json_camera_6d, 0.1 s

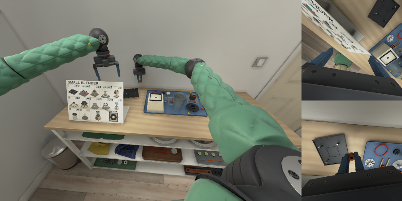R -108 -194 1003, 0 79 61, 97 -13 18, 17. L -263 -152 640, 0 79 61, 91 -26 34, 110. Base. Camera 596, 0 -79 -62
{"right": {"position": [-0.108, -0.194, 1.003], "rotation": [-0.224, -0.596, 0.771, 0.975, -0.134, 0.179], "gripper": 0.017}, "left": {"position": [-0.263, -0.152, 0.640], "rotation": [-0.425, -0.558, 0.713, 0.905, -0.258, 0.338], "gripper": 0.110}, "base": [0.000, 0.000, 0.000]}

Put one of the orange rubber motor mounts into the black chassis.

{"right": {"position": [-0.159, -0.180, 1.023], "rotation": [-0.374, -0.573, 0.729, 0.928, -0.229, 0.295], "gripper": 0.015}, "left": {"position": [-0.264, -0.152, 0.640], "rotation": [-0.425, -0.557, 0.713, 0.905, -0.257, 0.338], "gripper": 0.110}, "base": [0.000, 0.000, 0.000]}
